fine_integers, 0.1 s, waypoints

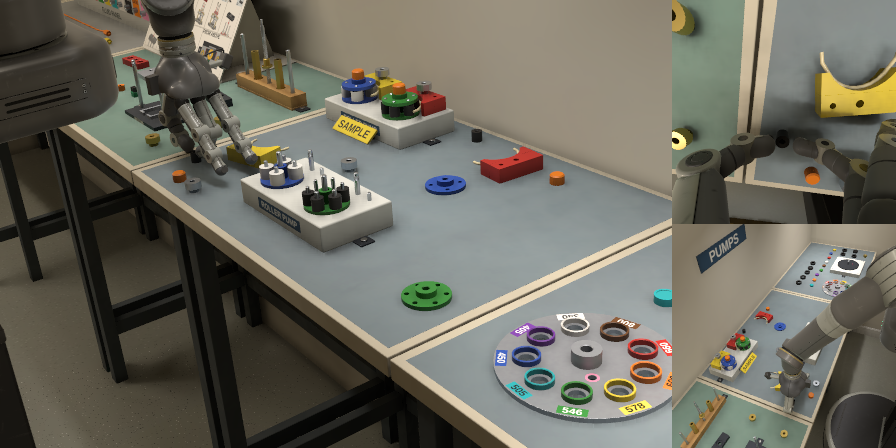R 403 334 16, 0 0 -100, 14 -99 0, 20, tips 0 -23 158, 30 123 159, 0 21 160, -30 124 157. Base. Camera -175 -1113 602, 45 78 -44, 84 -54 -10
40256,33438,1609,31310,2171,4,2047,0,-2281,15813,3034,12265,15889,0,2096,16013,-3035,12448,15693,0,0,0

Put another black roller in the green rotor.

40272,33431,1668,31328,2291,-11,1671,0,-1981,15812,3034,12518,15643,0,1796,16013,-3034,12407,15739,3,0,-5
